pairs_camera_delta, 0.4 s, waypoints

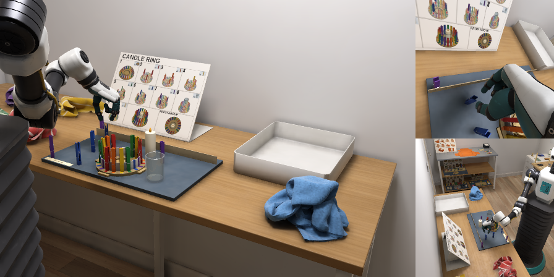R -343 -72 1476, -14 89 44, 93 -3 36, 10, tips 15 29 124, 15 64 126, 6 43 74, -10 40 66, -21 39 59. Base. Camera 586, 3 -93 -36

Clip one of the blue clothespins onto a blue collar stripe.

position x=+0 y=+0 z=+1 rotation rx=+0.5 ry=+0.4 rz=+0.4 grip=-1 thumb thumb_x=+0 thumb_y=+0 thumb_z=+0 index index_x=+0 index_y=+0 index_z=+0 middle middle_x=+0 middle_y=+0 middle_z=+0 ring ring_x=+0 ring_y=+0 ring_z=+0 little little_x=+0 little_y=+0 little_z=+0 | base forward=+0 left=+0 turn_left=+0.0
